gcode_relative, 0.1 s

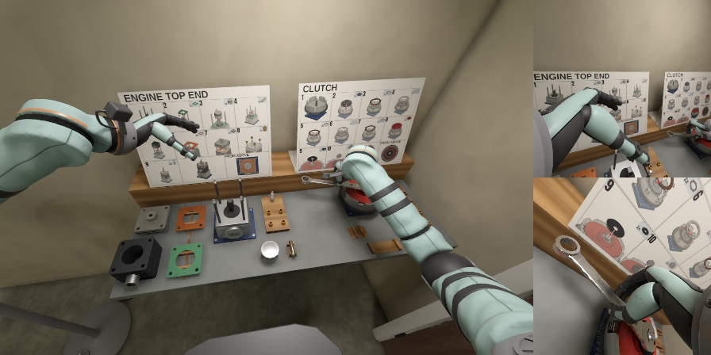R 549 -331 929, -1 -6 -100, 96 -28 0, 15, tips 13 24 104, 19 52 105, 6 52 105. L 479 88 1195, 6 -78 -62, -100 -4 -4, 81, tips 13 10 103, 18 -89 104, 3 -89 105. Base. Camera 105 -12 1447, 69 -11 -71, -14 -99 1

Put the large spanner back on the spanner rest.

T1 G91 G1 X-0.3 Y6.5 Z0.6 A0.1 B0.2 C0.1 S0.5
T2 G91 G1 X0.1 Y-0.5 Z0.0
